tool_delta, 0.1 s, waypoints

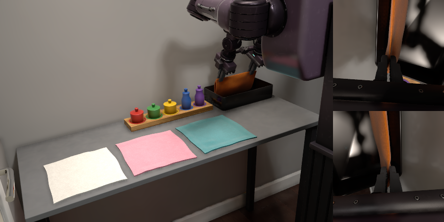R 393 526 1606, -19 90 38, -40 -43 81, 5. L 226 525 1525, -19 90 39, 40 43 -81, 4. Base. Camera 646, -3 41 91, 100 7 0

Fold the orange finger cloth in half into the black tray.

R502492496498500500501 L498510500497500500499 B500500500
